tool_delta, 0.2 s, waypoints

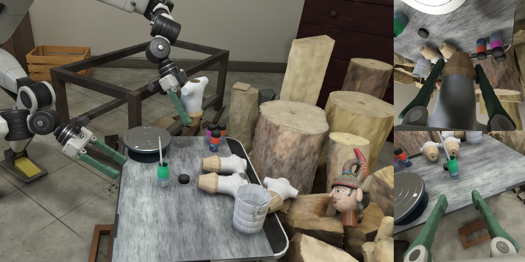R -202 592 798, 85 52 -10, -12 0 -99, 60. L 25 483 973, 54 78 -30, 49 -1 87, 71. Camera 646, 4 49 87, 100 -8 0

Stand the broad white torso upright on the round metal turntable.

R500500500 L532473472518501521488
